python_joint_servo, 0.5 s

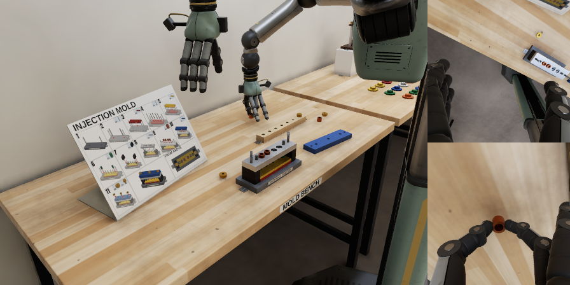R joints 89 43 -124 84 -56 5 -6, 534 -318 49, -4 3 -100, -75 65 5, 14, tips 0 -16 145, 23 87 142, 0 15 147, -23 88 141. L joints -16 136 23 119 -65 37 -126, 439 349 413, 0 0 -100, 0 -100 0, 126, tips 0 76 145, 23 -74 147, 0 -74 147, -23 -74 147. Torso joints 877. Base. Camera 92 1113 655, 36 -82 -45, -92 -38 -4
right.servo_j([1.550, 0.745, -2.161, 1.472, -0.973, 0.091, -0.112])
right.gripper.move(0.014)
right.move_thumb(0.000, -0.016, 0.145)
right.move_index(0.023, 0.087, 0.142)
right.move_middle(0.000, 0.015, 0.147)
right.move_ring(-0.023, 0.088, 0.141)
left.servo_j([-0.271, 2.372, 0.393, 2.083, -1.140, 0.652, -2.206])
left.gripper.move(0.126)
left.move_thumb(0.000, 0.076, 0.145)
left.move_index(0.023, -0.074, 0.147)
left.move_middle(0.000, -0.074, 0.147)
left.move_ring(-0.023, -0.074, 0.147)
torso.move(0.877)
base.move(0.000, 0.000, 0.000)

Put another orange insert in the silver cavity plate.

right.servo_j([1.677, 0.789, -2.161, 1.568, -1.061, 0.128, -0.079])
right.gripper.move(0.000)
right.move_thumb(0.000, -0.008, 0.142)
right.move_index(0.023, 0.088, 0.141)
right.move_middle(0.000, 0.002, 0.142)
right.move_ring(-0.023, 0.090, 0.140)
left.servo_j([-0.273, 2.373, 0.394, 2.080, -1.140, 0.654, -2.207])
